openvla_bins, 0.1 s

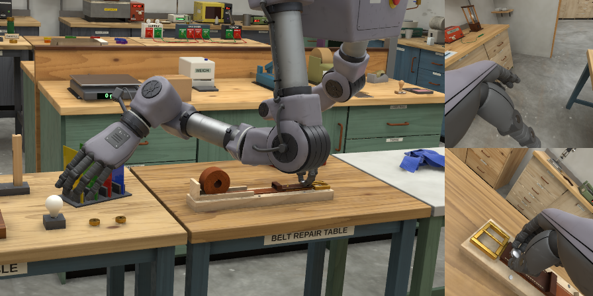R 251 97 2107, -6 96 26, 49 25 -84, 18, tips 15 29 125, 22 62 126, 5 63 126, -11 40 66, -27 38 60. L -279 62 1387, -48 76 43, 44 -21 87, 96, tips 15 12 123, 26 -105 124, 5 -106 125, -16 -106 122, -40 -102 103. Base. Camera 682, 6 -96 -26

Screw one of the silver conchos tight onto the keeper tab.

128 128 128 127 149 134 6 128 132 126 128 126 127 128 126 127 128 128 126 128 128 126 128 128 128 128 128 128 255 128 128 128 128 128 128 128 128 128 128 128 128 128 128 128 128 128 128
